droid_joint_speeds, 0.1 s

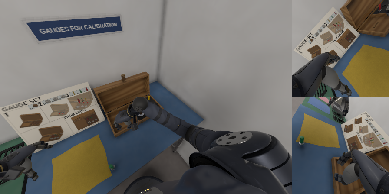R joints 25 24 -35 118 47 -84 -11, 436 -48 107, 0 0 -100, 46 89 0, 32, tips 15 23 124, 23 70 125, 7 70 125, -10 40 66, -22 39 59. L joints 42 89 -60 133 52 -47 44, 419 316 152, 0 0 -100, -97 23 0, 96, tips 15 12 123, 21 -105 125, 4 -107 126, -13 -107 122, -28 -105 102. Torso joints 790. Base. Camera 123 -36 644, 64 -32 -70, -45 -89 0

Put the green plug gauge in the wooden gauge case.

[-0.09, -0.20, -0.39, 0.31, -0.18, -0.13, 0.13, 0.67, 0.000, 0.000, 0.000, 0.000, 0.000, 0.000, 0.000, 0.000, 0.000, 0.000, 0.000, 0.000, 0.000, 0.000, 0.000, 0.00, 0.00, 0.00, -0.01, 0.00, 0.01, -0.01, 0.00, 0.000, 0.000, 0.000, 0.000, 0.000, 0.000, 0.000, 0.000, 0.000, 0.000, 0.000, 0.000, 0.000, 0.000, 0.000, 0.000, 0.000, 0.000, 0.00]
